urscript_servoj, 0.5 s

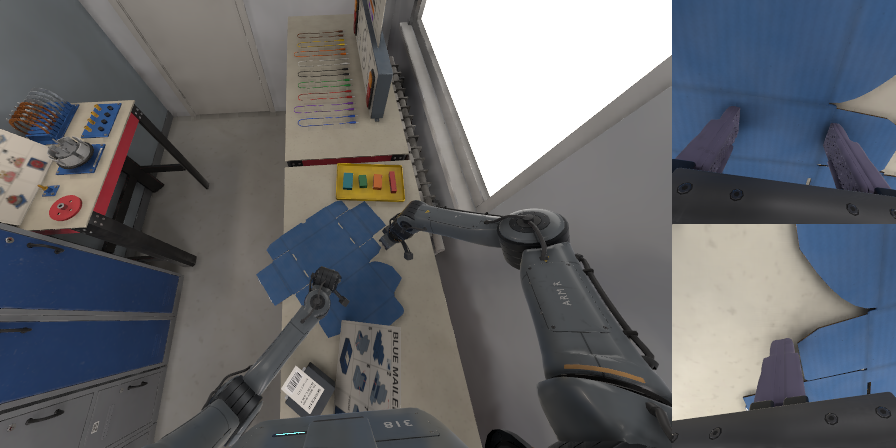R joints 68 27 -123 68 -40 -2 104, 483 -233 35, 3 7 -100, -50 86 5, 0. L joints -2 1 -42 82 19 -78 52, 339 23 17, 6 3 -100, -49 87 -1, 85. Torso joints 666. Base. Head -4 67. Camera 218 -4 924, 39 -3 -92, -7 -100 0
servoj([1.1937, 0.4794, -2.1437, 1.1846, -0.6903, -0.0273, 1.8221]) # right
rq_move(255) # right
servoj([-0.0321, 0.0144, -0.7288, 1.4281, 0.3384, -1.3546, 0.9120]) # left
rq_move(23) # left
set_torso([0.666])
set_base([0.000, 0.000, 0.0000])
set_head([-0.0721, 1.1739])

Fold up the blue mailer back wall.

servoj([1.1456, 0.2982, -2.1559, 0.8702, -0.7375, 0.1177, 1.7461]) # right
rq_move(253) # right
servoj([-0.0238, 0.0148, -0.7411, 1.4156, 0.3462, -1.3572, 0.9184]) # left
